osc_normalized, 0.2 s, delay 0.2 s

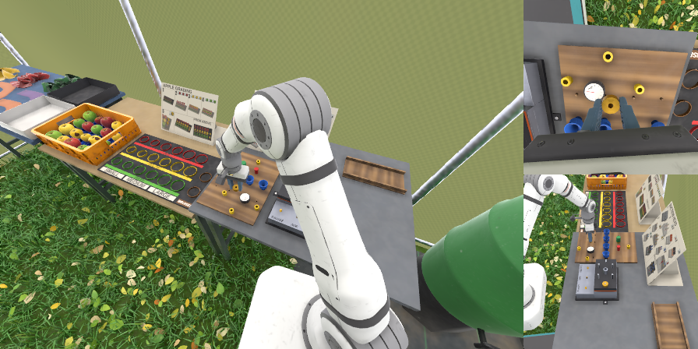R 418 412 97, 0 0 -100, -3 100 0, 28. Base. Camera -2 173 737, 62 19 -77, 29 -96 0

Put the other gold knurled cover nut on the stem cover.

[0.038, -0.094, 0.034, -0.005, 0.000, 0.222, 0.99, 0.000, 0.000, 0.000]
